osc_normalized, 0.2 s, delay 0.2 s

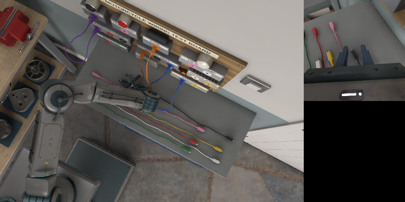R 610 -17 57, 27 69 -68, 93 -36 1, 30. Base. Camera 398 -256 1335, 14 7 -99, 45 -89 0

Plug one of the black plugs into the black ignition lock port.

[-0.006, 0.015, -0.099, -0.012, -0.006, 0.015, 0.45, 0.000, 0.000, 0.000]
